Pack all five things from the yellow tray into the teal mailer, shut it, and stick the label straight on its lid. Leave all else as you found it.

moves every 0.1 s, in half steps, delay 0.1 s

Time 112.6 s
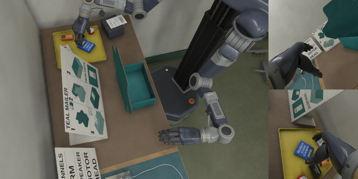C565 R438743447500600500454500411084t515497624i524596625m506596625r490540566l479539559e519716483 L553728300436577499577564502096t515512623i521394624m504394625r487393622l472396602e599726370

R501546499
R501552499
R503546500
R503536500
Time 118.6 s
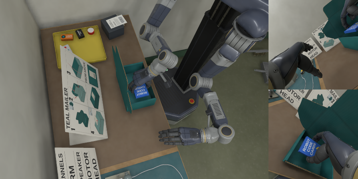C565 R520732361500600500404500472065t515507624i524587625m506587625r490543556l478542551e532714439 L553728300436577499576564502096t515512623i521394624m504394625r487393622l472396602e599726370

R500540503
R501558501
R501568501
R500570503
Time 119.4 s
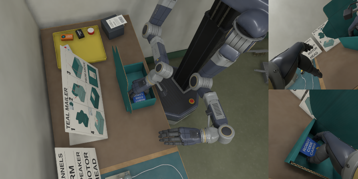C565 R520756361500600500404500472065t515507624i524587625m506587625r490543556l478542551e537720446 L553728300436577499577564502096t515512623i521394624m504394625r487393622l472396602e599726370

R500510503t500499500i500502500m500501500
Rt500498500i500503500m500503500
Rt500497500i500504500m500504500
Rt500494500i500504500m500505500r500499502l500499501
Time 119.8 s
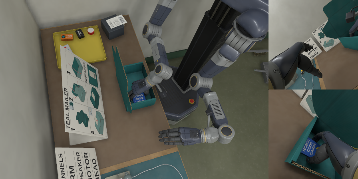C565 R520758361500600500404500472070t515504624i524590626m506589625r490543556l478542551e537720446 L553728300436577499576564502096t515512623i521394624m504394625r487393622l472396602e599726370

Rt500496500m500503500r500497503l500498505
Rr500498506l500499504
R501490501r500499504l501498504
R501476501l501499504
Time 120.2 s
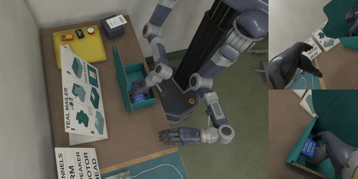C565 R520758361500600500404500472078t515500624i524593626m507593625r490540561l478540555e537720446 L553728300436577499576564502096t515512623i521394624m504394625r487393622l472396602e599726370

R503454503r500500502l501499504e486490491
R504430504r500500502
R502416509r500500502
R501416516r500500502
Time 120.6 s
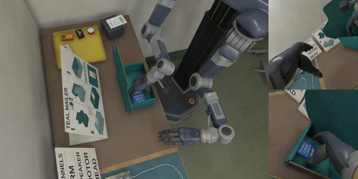C565 R520746361500600500404500472078t515500624i524593626m507593625r490540563l479539559e535718444 L553728300436577499576564502096t515512623i521394624m504394625r487393622l472396602e599726370

R496432534r500500502
R489454559
R481476583500502500500
R477490599
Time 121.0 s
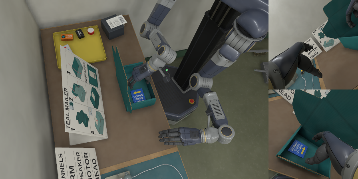C565 R518733371500600499404500472078t515500624i524593626m507593625r490540565l479539559e533718445 L553728300436576499576564502096t515512623i521394624m504394625r487393622l472396602e599726370

R477496605501502501500
R477500608503504500500e536530578
R477500608e549528577
R475498606500502500500
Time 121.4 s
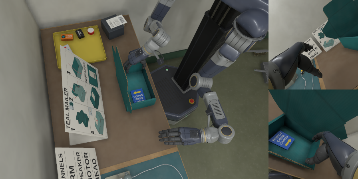C565 R513732394500600500403500475078t515500624i524593626m507593625r490540565l479539559e539726463 L553728300436576499576564502096t515512623i521394624m504394625r487393622l472396602e599726370

R475498606500504500500
R475500606
R467502598501502501500t500498500i500503500m500503500
R452502584501502501500
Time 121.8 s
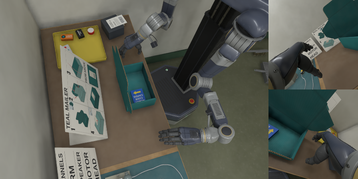C565 R507732417501600499403501476078t515500624i524593626m507593625r490540565l479539559e558730477 L553728300436576499576564502096t515512623i521394624m504394625r487393622l472396602e599726370

R433504569501504501500
R416508553
R405510544
R401510539500502500500
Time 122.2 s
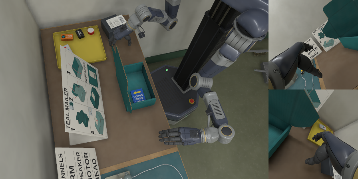C565 R491733431500600500402500478083t515498624i524596626m507596625r490540565l479539559e564730477 L553728300436577499576564502096t515512623i521394624m504394625r487393622l472396602e599726370

R401508539500504500500
R401508539
R401510537500504503500
R401510537
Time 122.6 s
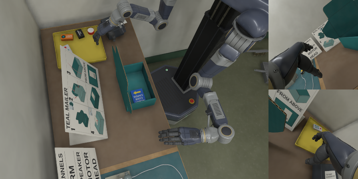C565 R468736439501600500402501480083t515498624i524596626m507596625r490540565l479539559e550729476 L553728300436577499577564502096t515512623i521394624m504394625r487393622l472396602e599726370

R401508537499504501500
R401508537e429478514
R401508537501502501500
R401510539501504501500
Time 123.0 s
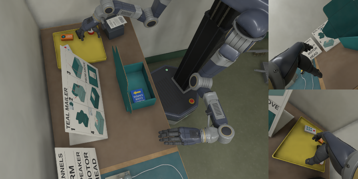C565 R445738447501600500402501482083t515498624i524596626m507596625r490540565l479539559e535725477 L553728300436577499577564502096t515512623i521394624m504394625r487393622l472396602e599726370

R401510537
R401510537
R404508534500502503500
R408508533500504503500
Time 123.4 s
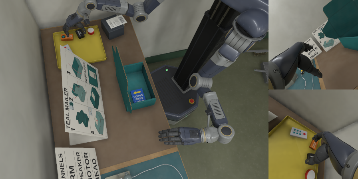C565 R423740455501600500401501484083t515498624i524596626m507596625r490540565l479539559e520717479 L553728300436577498577564502096t515512623i521394624m504394625r487393622l472396602e599726370

R424506526
R448504517
R471502510
hold
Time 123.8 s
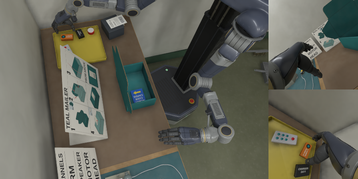C565 R407742461501600500401501485083t515498624i524596626m507596625r490540565l479539559e508708480 L552728300436577498577564502096t515512623i521394624m504394625r487393622l472396602e599726370

hold
hold
hold
R500498500500502500500
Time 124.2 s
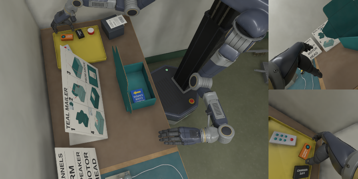C565 R407742461500600500401500485083t515498624i524596626m507596625r490540565l479539559e507707480 L553728300436577498577564502096t515512623i521394624m504394625r487393622l472396602e599726370

R500500500
R501512501
R504528502
R503542503500502500500
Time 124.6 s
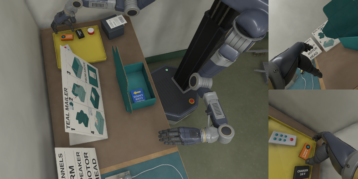C565 R406744461500600500401500486083t515498624i524596626m507596625r490540565l479539559e507707479 L553728300436577499577564502096t515512623i521394624m504394625r487393622l472396602e599726370

R501548501
R501544501
R503536500t500505500i500497500m500496500
R503526500t500506500i500496500m500495500
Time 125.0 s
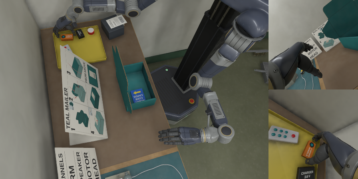C565 R406754461500600500401500487083t515498624i524596626m507596625r490540565l479539559e509708479 L553728300436577498577564502096t515512623i521394624m504394625r487393622l472396602e599726370

R503516500t500506500i500496500m500495500
R503506500t500506500i500496500m500495500
Rt500506500i500496500m500495500
Rt500501500i500501500m499500500
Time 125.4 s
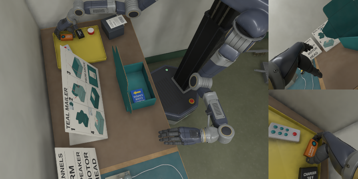C565 R407757461500600500401500487071t515504624i524590626m506590625r490540565l479539559e509709478 L553728300436577498577564502096t515512623i521394624m504394625r487393622l472396602e599726370

Rt500506500i500499500m500498500
Rt500512500i500496500m500495499r500500498l500501498
Rt500517500i499493500m500492499r500500497l501500497
Rl501500497
R503498500i499492500m500491499r500500497l501500497
Rr500500497
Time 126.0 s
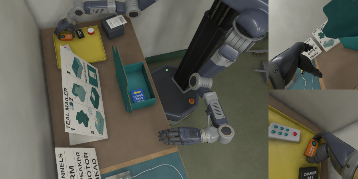C565 R407757461500600500401500487069t515506624i523590625m506590625r490540562l479539556e509709478 L553728300436577498577564502096t515512623i521394624m504394625r487393622l472396602e599726370

Rt501516499l500500498
Rr499500497l500500498
hold
R501490499
R501478499m500491500r500501498l500501499
